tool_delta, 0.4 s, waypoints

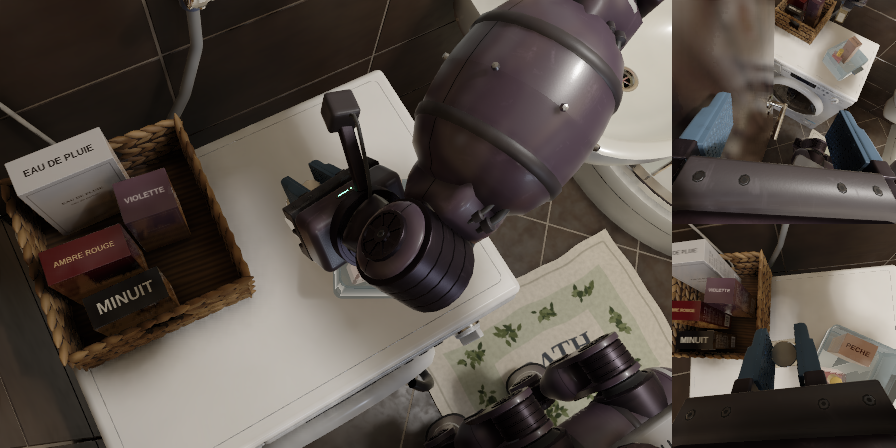R 30 533 212, -42 70 58, 81 1 58, 23. L 343 308 -286, -69 55 47, 60 7 79, 94. Camera 1643, 10 94 31, 99 -11 0

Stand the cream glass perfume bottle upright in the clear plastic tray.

R442619461495499504478 L500499500
